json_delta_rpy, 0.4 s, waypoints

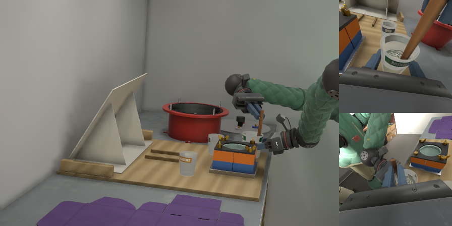R 571 -460 163, -18 91 -38, 98 20 1, 11. L 598 -448 52, 82 -47 -32, -50 -87 0, 67. Base. Camera 1303 1444 576, -20 -96 -21, -98 19 7

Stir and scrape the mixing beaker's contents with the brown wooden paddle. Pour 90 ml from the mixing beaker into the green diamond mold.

{"right": {"position": {"x": 56.4, "y": -10.7, "z": -2.4}, "rotation": {"roll": 0.4, "pitch": 0.8, "yaw": 0.2}, "grip": 0.00}, "left": {"position": {"x": 3.1, "y": -1.2, "z": -1.9}, "rotation": {"roll": 0.0, "pitch": 0.5, "yaw": 0.0}, "grip": 0.58}, "base": {"forward": 0.0, "left": -0.2, "turn_left": -0.2}}
